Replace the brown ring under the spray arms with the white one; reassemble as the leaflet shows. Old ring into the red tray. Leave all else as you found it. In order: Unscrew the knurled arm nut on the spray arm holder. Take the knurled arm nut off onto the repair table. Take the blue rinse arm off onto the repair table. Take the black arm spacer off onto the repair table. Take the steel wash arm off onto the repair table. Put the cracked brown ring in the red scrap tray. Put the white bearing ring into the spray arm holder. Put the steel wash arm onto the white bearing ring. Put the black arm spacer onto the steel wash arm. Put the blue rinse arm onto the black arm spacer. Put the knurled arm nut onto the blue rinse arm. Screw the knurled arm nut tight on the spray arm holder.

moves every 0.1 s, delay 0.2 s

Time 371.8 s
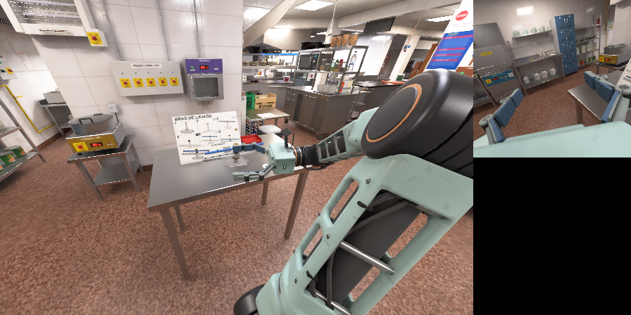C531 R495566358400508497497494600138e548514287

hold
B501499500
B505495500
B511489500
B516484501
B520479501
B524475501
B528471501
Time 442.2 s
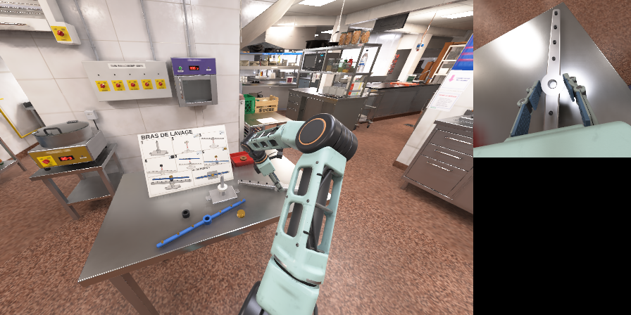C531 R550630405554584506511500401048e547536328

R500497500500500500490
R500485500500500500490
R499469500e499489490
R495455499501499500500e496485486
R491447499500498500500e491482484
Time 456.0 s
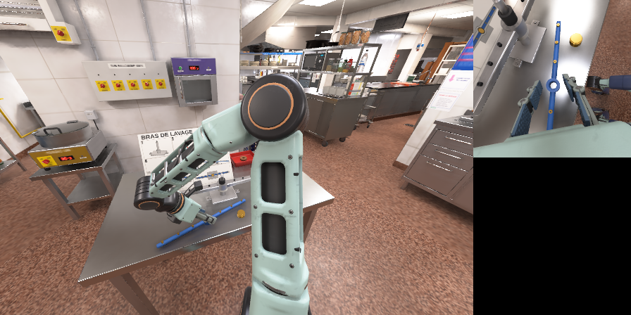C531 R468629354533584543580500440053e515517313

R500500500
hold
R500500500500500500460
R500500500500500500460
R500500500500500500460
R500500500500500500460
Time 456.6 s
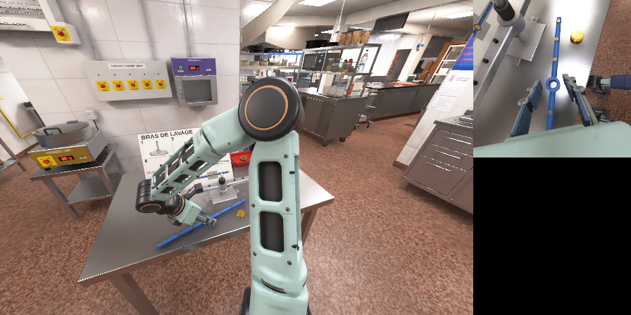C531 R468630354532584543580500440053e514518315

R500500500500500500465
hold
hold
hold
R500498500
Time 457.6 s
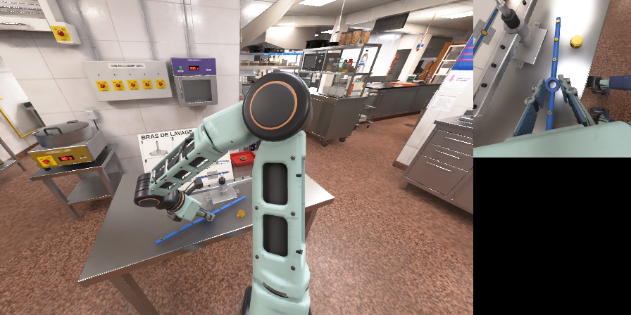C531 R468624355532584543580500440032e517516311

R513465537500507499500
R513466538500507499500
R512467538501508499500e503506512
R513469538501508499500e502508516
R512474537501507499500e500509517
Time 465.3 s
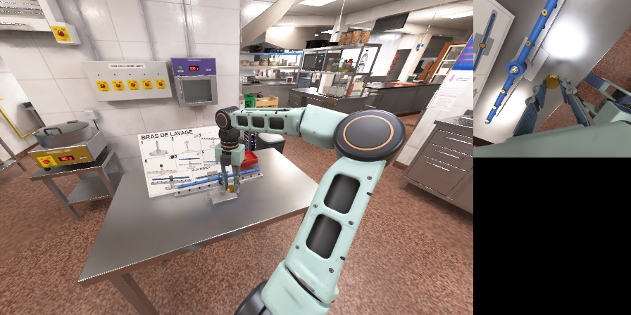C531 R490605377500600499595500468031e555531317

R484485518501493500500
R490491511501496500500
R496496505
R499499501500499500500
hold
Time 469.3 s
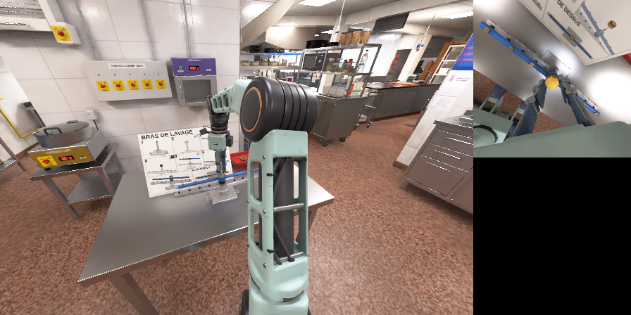C531 R481600393500600501535500594031e514516312

hold
hold
R501500500499500500511
hold
hold
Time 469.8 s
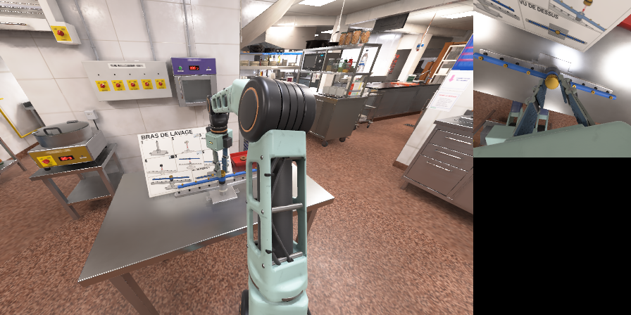C531 R481600393500600500559500581031e514516312

hold
R499500500501487500500
R500500500500466500500
R500499500500451500500
R500500501500447501500
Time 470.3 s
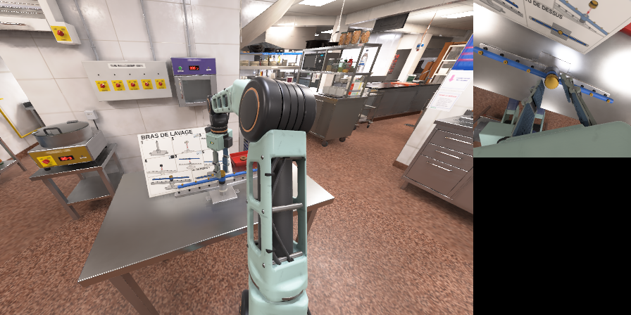C531 R481600393500600500547500589042e514516312

R500500500500447501500
R500500500499447500500e511503505
R499500500499446500500
R500501500500447501500
R500500499500447501500
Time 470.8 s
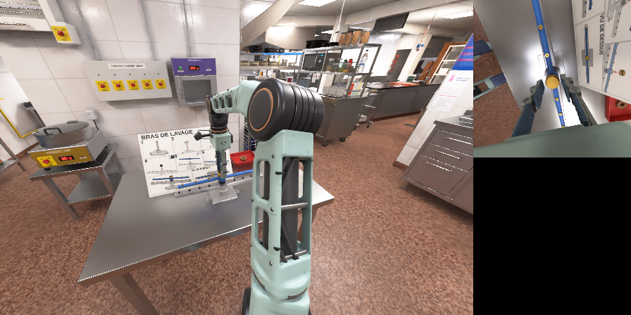C531 R481600393500600500450500587042e518517314

R500500500499446501500e512504505
R500501501499445500500
R501501500500446500500
R500500499500447501500e513506505
R500500500499447501500
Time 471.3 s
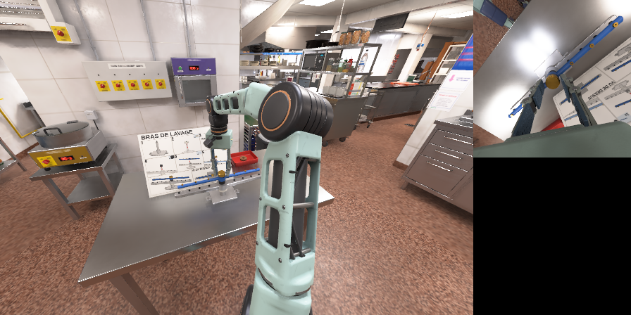C531 R481601393500600500400500503042e523519316

R500500501499446500500
R499500500500447500500e513507508
R500500500500447501500
R501500500499448501500
R499500499499446500500
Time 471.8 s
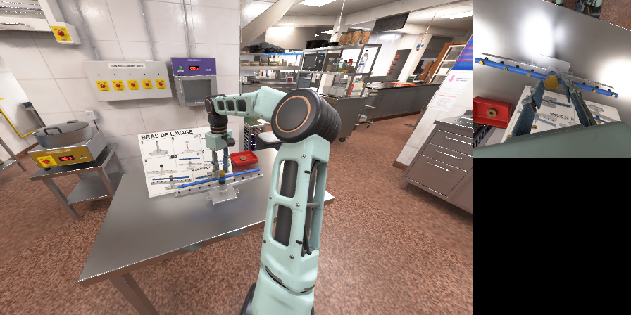C531 R481600393500600500444500417042e530523320

R499500500500446500500e514512510
R500501500500447501500
R501501500499446501500
R500500500499447500500
R499500500500446501500e513515512
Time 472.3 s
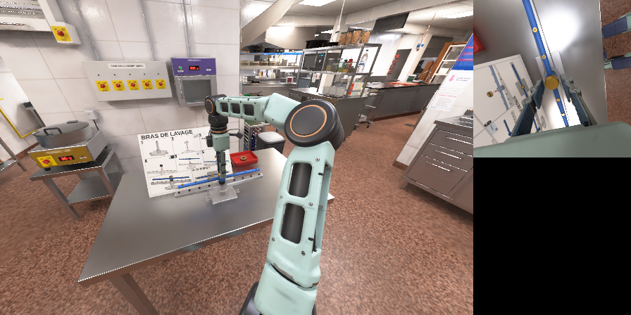C531 R481600393500600500541500409042e537528325

R500500500500446501500
R501500500500447500500
R499501500500447500500e509517512
R499501500499446500500
R500501500499458501500
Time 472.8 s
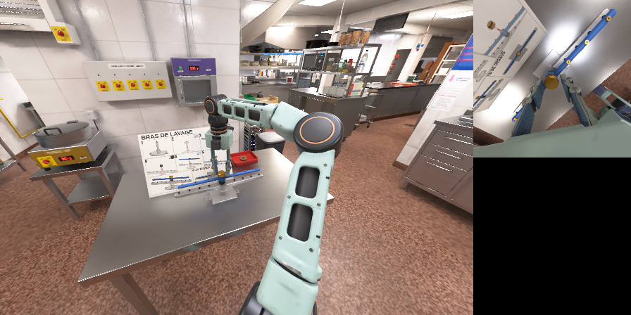C531 R481600393500600500599500486042e544536330

R499500500500481501500
R500499499500495500500
R500500500
hold
R500500500500501500460
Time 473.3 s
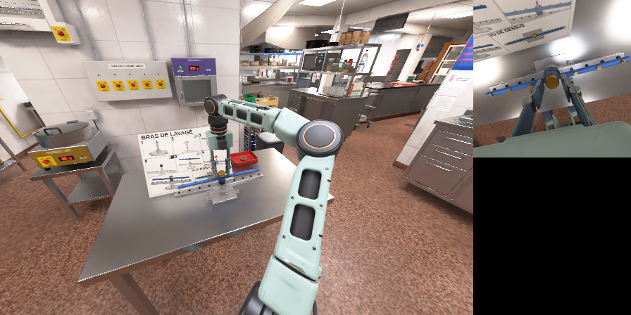C531 R481600392500600500594500535042e546541334

R500500500500501500460
R500500500500500500461
hold
hold
hold
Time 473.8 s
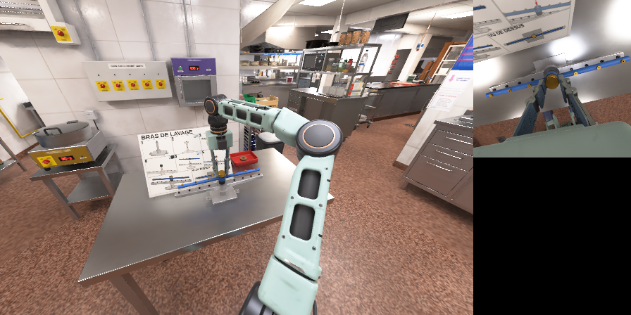C531 R481600393500600500594500534031e546541334

R500500500500512500500
R500500500500534500500e496491494
R500500500500548499500
R500500500500553499500
R500500500501553499500e491485489
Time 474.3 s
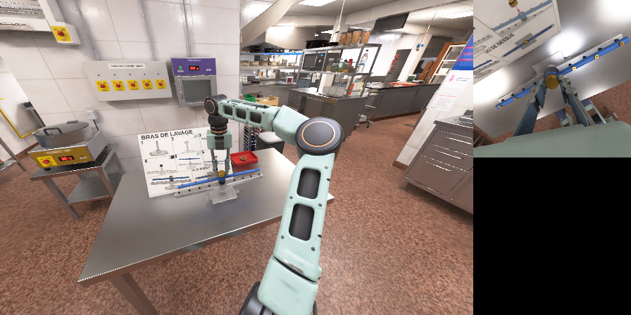C531 R481600393500600500600500501031e545539332

R500500500501553499500
R501500500500554499500
R501500500500553499500
R501500500500554498500e487488491
R501500500500554498500
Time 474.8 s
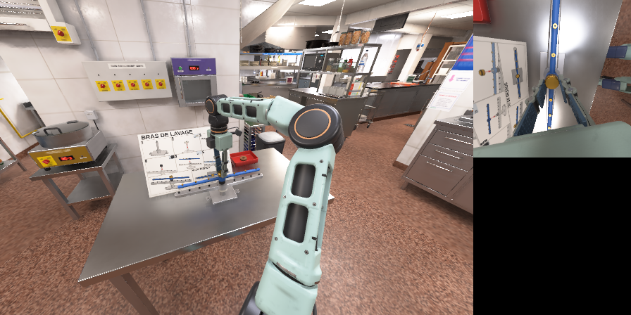C531 R481600393499600500555501416031e540531326

R501500500500554499500
R501500500499554499500
R501500499499554499500e486492493
R501500499500554499500
R501500499500553499500
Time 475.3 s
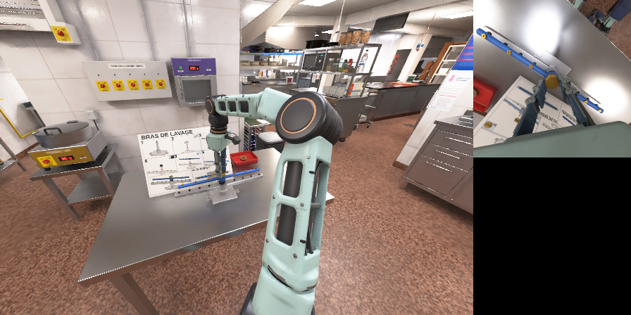C531 R481600393499600500467500406031e532524321

R501500499499553499500e488494496
R501500499499553499500
R501500499500554498500
R501500499500554498500e489496495
R501500499500553499500
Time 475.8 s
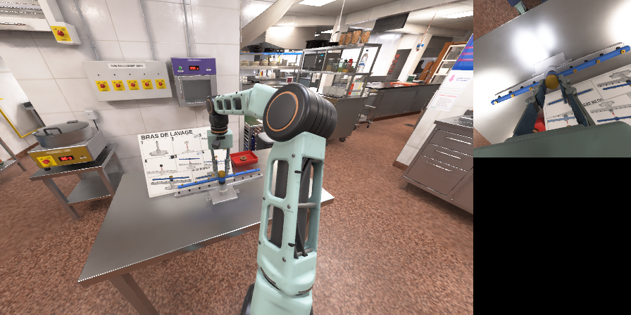C531 R481601393499600500401499489031e526520317

R501500499499553499500
R500500499499554498500
R500500499499553498500
R500500499500554498500e492498498
R500500499500554499500
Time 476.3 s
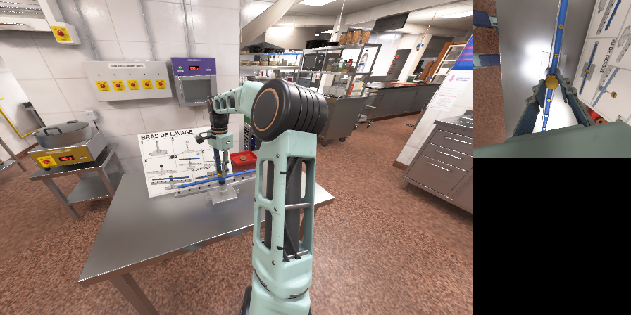C531 R481601393499600500438499578031e519518314

R500500500499553499500
R500500500499553499500
R500500500500552499500
R500500500500541499500
R500500500500521499500
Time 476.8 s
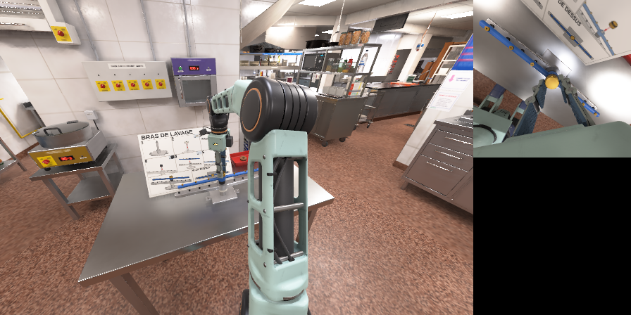C531 R481601393500600500524500597031e515517313

hold
hold
R500500501500500500511
hold
hold
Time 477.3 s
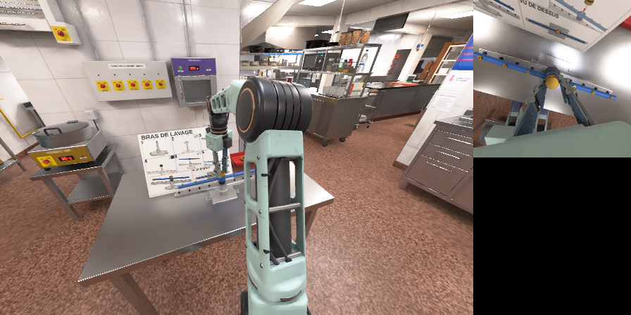C531 R481601393500600500558500581031e512516312

hold
R500500499500496500500
R500500499500477500500e507501501
R500499500500457501500
R501500500500448501500
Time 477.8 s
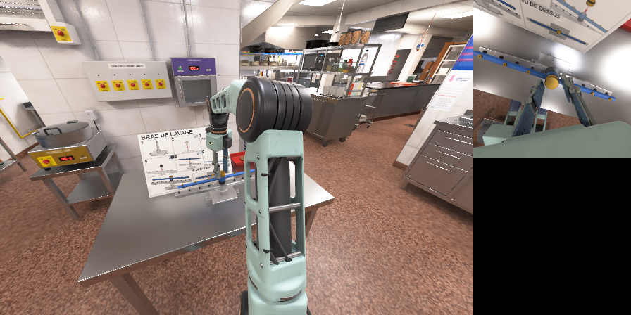C531 R481601393500600500553500585042e513516312

R500500500500446500500
R500500500499447500500
R500500500499446501500e511504505
R500501500500446501500
R500500500500447501500
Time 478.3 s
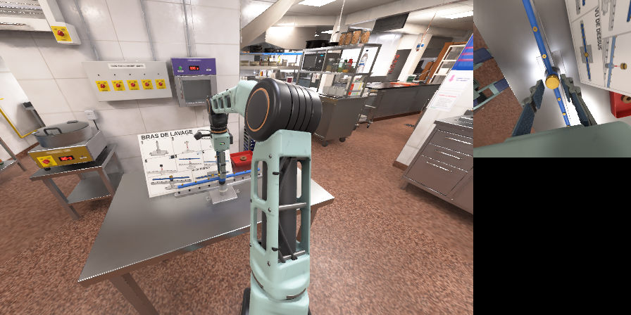C531 R481601393500600500459500591042e517517314

R499500500500447500500
R500500500499447500500e512504506
R500500500499446501500
R501500501499446501500
R500501500500447500500e512506506
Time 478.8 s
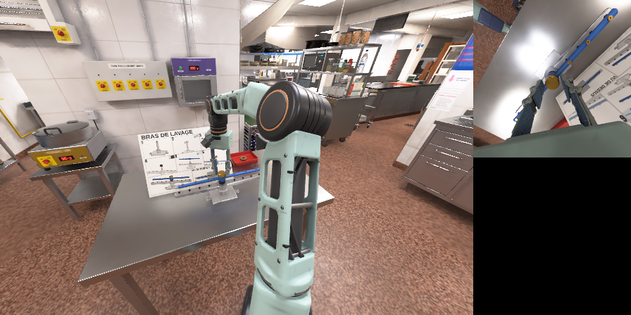C531 R481601393500600500401500514042e522519316

R499500500500448500500
R500500499499447501500
R500500500499446501500
R500501500500446501500e515510509
R500500500500446501500
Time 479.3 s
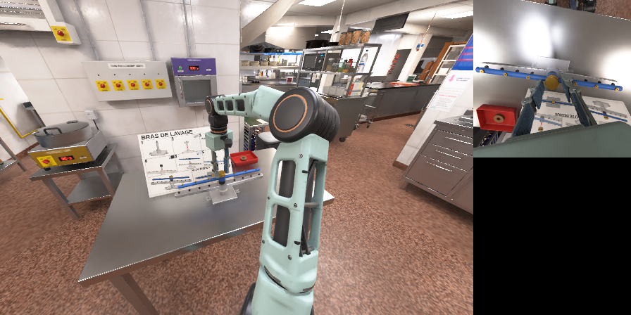C531 R481601393500600500436500424042e529522319

R501500500500447500500
R499500500500447500500e513511510
R500501500499447500500
R500501500499446501500
R500500500500447501500e513514510
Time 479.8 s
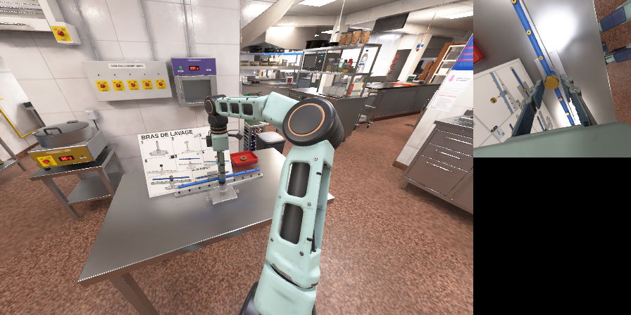C531 R481600393500600500531500405042e536527324

R500500499500448500500
R500501500499446500500
R499500500499447500500e510517512
R499500500500446501500
R500500500500451501500
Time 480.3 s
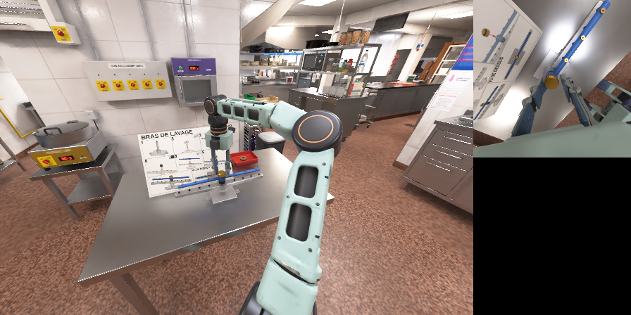C531 R481601393500600500597500476042e543535330

R500500500499469500500
hold
R500500500500499500500
hold
R500500500500500500460
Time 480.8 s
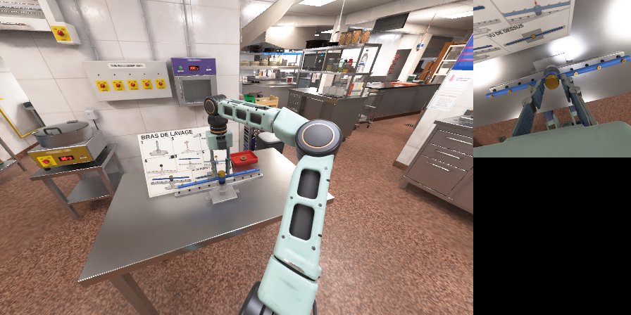C531 R481601393500600500594500534042e546541334

R500500500500500500460
R500500500500500500460
hold
hold
hold
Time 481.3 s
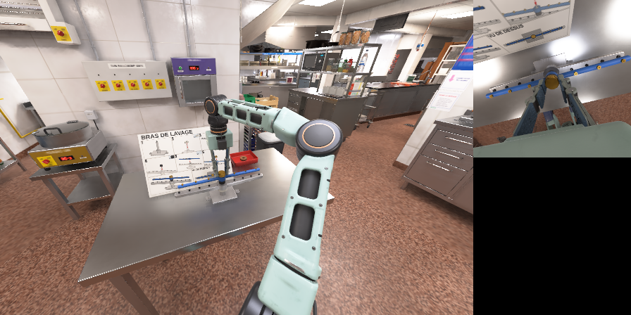C531 R481600393500600500594500533031e546541334

R500500500500504500500
R500500500500523500500e498495497
R500500500500543500500
R500500500501552499500
R500500500501553499500e490484489
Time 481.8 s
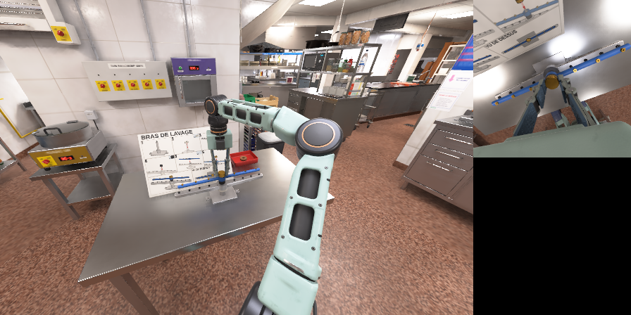C531 R481601393500600500599500510030e546540333

R500500500500553499500
R500500500500554499500
R501500500500553498500e488486490
R501500500500553498500
R501500500500553499500
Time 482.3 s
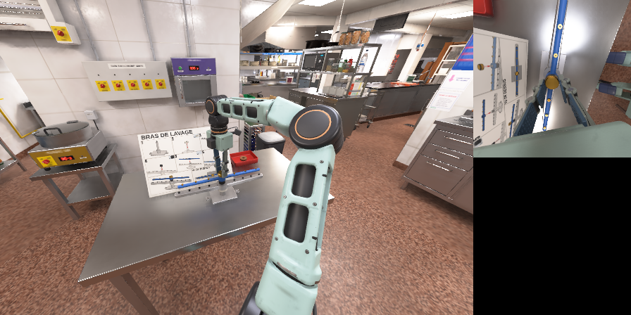C531 R481601393499600500569501428030e540531327

R501500500500553498500e486489491
R501500500500553498500
R501500499500554499500
R501500499500553499500
R501500499500554499500e487494494
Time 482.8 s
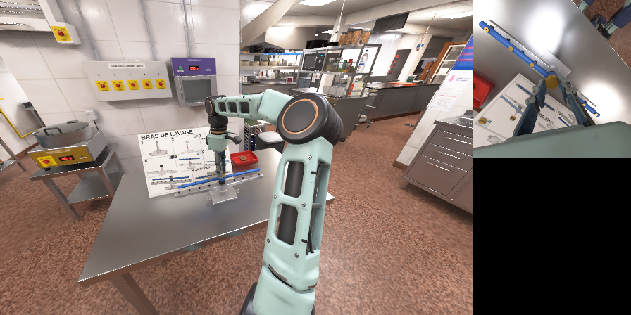C531 R481601393500600501467500406030e533525322

R501500499500554499500
R501500499500554499500
R501500499500553499500
R501500499500553499500e489495496
R501500499499553499500
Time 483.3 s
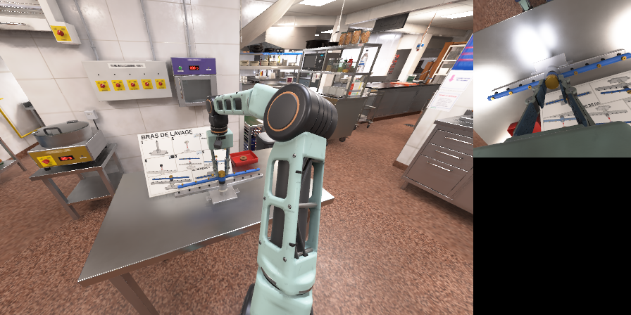C531 R481601393499600500402499480030e526520317

R501500499499553499500
R501500499500553498500
R500500499500553498500e490498497
R500500499499554498500
R501500500499554499500
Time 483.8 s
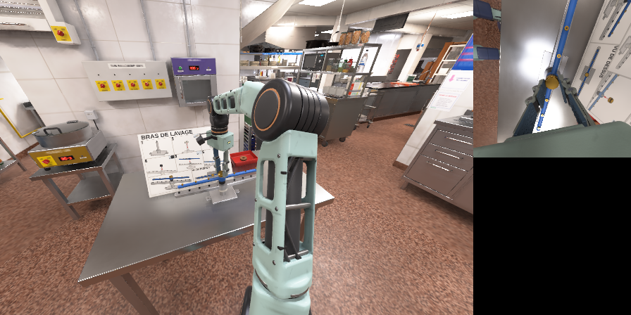C531 R481601393499600500423499564030e520518314

R500500500499553499500
R500500500500554498500
R500500500500553498500e493499499
R500500500500550499500
R501500500500531500500
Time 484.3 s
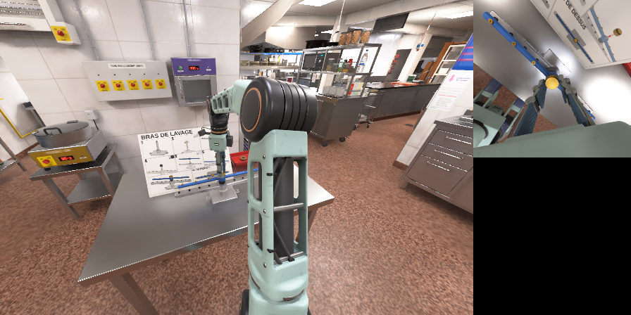C531 R481601393500600500525500597030e515516312

hold
hold
hold
R500500500500500500511
hold
hold
